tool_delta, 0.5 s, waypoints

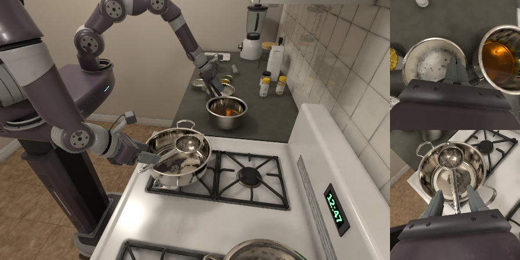R -141 432 442, 54 70 46, 66 -2 -75, 56. L 130 494 982, 61 78 -13, -22 1 -98, 3. Camera 590, -1 62 79, 100 1 0

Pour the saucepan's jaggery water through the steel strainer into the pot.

R500500500 L428540447488499515503
